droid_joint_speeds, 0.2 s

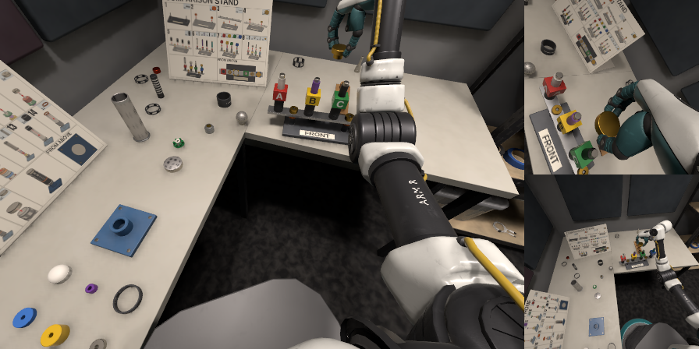R joints 75 27 75 29 -108 -13, 623 -412 283, 0 0 -100, 99 15 0, 34, tips 15 21 124, 23 70 126, 6 70 125, -10 43 56, -22 42 51. Torso joints 255. Base. Head -18 48. Camera 119 -27 542, 55 -21 -81, -31 -95 3

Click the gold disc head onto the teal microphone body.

[0.00, 0.01, -0.01, 0.01, 0.01, 0.00, 0.81, 0.000, 0.000, 0.000, 0.000, 0.000, 0.000, 0.000, 0.000, 0.000, 0.000, 0.000, 0.000, 0.000, 0.000, 0.000, 0.000, -0.019, 0.038, -0.14, 0.00, 0.00]
